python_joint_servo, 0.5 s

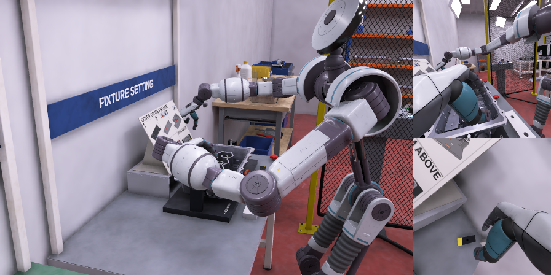R joints 32 77 -18 81 65 -53 -2, 639 -780 178, -9 -24 -97, 100 -5 -8, 32, tips 21 22 153, 22 94 155, 9 55 93. L joints 70 23 -59 82 125 -90 -50, 547 -66 237, -64 -19 -74, 26 86 -44, 51, tips 21 -22 153, 34 -93 155, 9 -93 154. Torso joints 521. Base. Camera 647 1460 832, -5 -95 -30, -100 5 1
right.servo_j([0.566, 1.337, -0.315, 1.420, 1.129, -0.928, -0.038])
right.gripper.move(0.032)
right.move_thumb(0.021, 0.022, 0.153)
right.move_index(0.022, 0.094, 0.155)
right.move_middle(0.009, 0.055, 0.093)
left.servo_j([1.227, 0.399, -1.026, 1.437, 2.188, -1.576, -0.864])
left.gripper.move(0.051)
left.move_thumb(0.021, -0.022, 0.153)
left.move_index(0.034, -0.093, 0.155)
left.move_middle(0.009, -0.093, 0.154)
torso.move(0.521)
base.move(0.000, 0.000, 0.000)

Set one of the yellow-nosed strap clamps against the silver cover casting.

right.servo_j([0.608, 1.257, -0.287, 1.234, 1.433, -0.861, -0.730])
right.move_index(0.022, 0.094, 0.154)
right.move_middle(0.008, 0.055, 0.093)
left.move_thumb(0.022, -0.022, 0.154)
left.move_middle(0.009, -0.094, 0.155)
